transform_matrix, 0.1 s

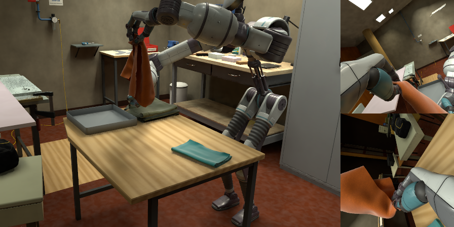R 790 85 968, 3 97 22, 87 8 -49, 0, tips 19 50 154, 31 61 155, 5 63 155. L 863 141 1241, 8 -54 -84, -21 81 -55, 0, tips 23 -52 151, 28 -71 154, 6 -67 153. Base. Camera 1519 1388 1372, -53 -79 -31, -83 55 3
right matrix: 0.500 0.866 0.032 0.790 -0.208 0.084 0.975 0.085 0.841 -0.494 0.222 0.968; gripper: 0.000; thumb: 0.019 0.050 0.154; index: 0.031 0.061 0.155; middle: 0.005 0.063 0.155
left matrix: -0.974 -0.210 0.081 0.863 -0.219 0.811 -0.542 0.141 0.048 -0.546 -0.836 1.241; gripper: 0.000; thumb: 0.023 -0.052 0.151; index: 0.028 -0.071 0.154; middle: 0.006 -0.067 0.153
base: 0.000 0.000 0.000

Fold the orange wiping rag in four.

right matrix: 0.460 0.888 -0.011 0.790 -0.104 0.067 0.992 0.079 0.882 -0.455 0.123 0.981; thumb: 0.025 0.083 0.139; index: 0.028 0.040 0.145; middle: 0.007 0.051 0.149
left matrix: -0.962 -0.262 0.078 0.862 -0.262 0.803 -0.536 0.156 0.078 -0.536 -0.841 1.239; thumb: 0.025 -0.075 0.141; index: 0.029 -0.053 0.146; middle: 0.006 -0.062 0.150
